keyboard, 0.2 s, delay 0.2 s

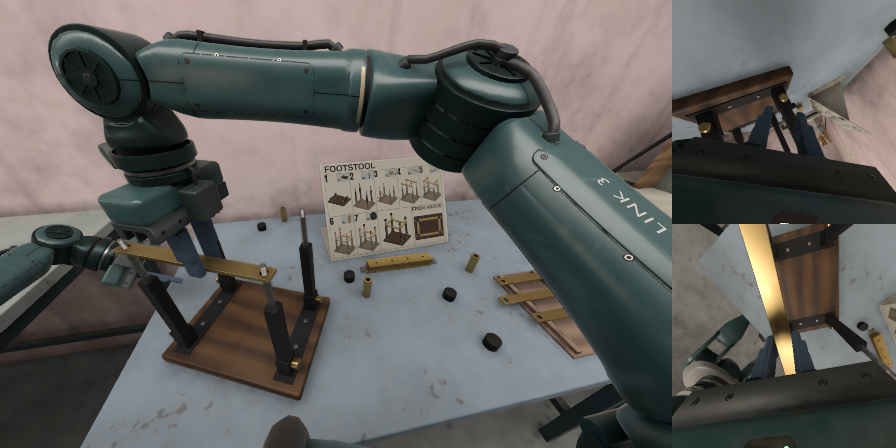R -179 212 227, 0 100 0, 23 0 97, 21. L -371 396 386, 79 57 23, 19 -57 80, 31. Base. Head -10 34. Camera 502, 0 56 83, 100 0 0

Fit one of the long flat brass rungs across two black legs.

R> f22 x21
